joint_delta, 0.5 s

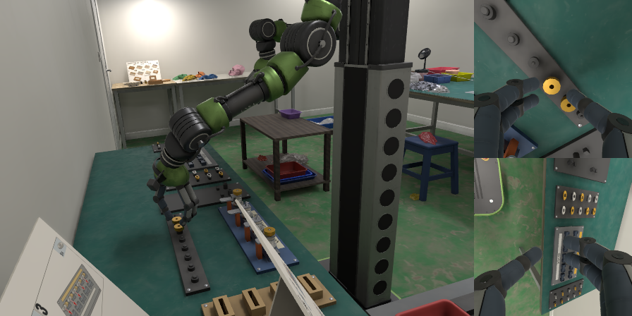R joints -10 -46 143 0 -108 2, 224 -198 248, 47 7 -88, 87 12 48, 26, tips 0 -22 145, 12 21 147, -12 21 147. L joints 4 22 47 41 -50 107, 606 209 47, -1 1 -100, 68 -73 -1, 33, tips 0 25 146, 12 -24 147, -12 -24 147. Torso joints 830. Base. Camera 707 1006 450, -30 -90 -31, -94 33 -6

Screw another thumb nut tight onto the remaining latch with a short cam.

R500500500500500500499i500500500m500500500 L500534404538546444499t500501500i500500500m500500500 B500500500
